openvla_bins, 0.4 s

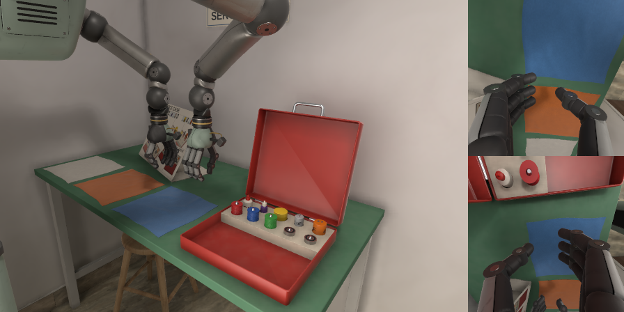R -98 51 922, -2 95 31, -63 23 -75, 40, tips 0 -30 145, 23 28 146, 0 28 146, -23 28 146. L -263 26 1054, -3 95 32, -61 23 -76, 32, tips 0 25 143, 23 -24 146, 0 -25 145, -23 -24 146. Base. Camera 481, 2 -95 -31

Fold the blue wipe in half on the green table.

125 154 158 129 123 126 82 128 128 128 128 128 128 128 128 128 128 128 128 133 152 146 127 127 128 80 128 140 132 128 121 129 128 122 130 128 121 129 128 128 128
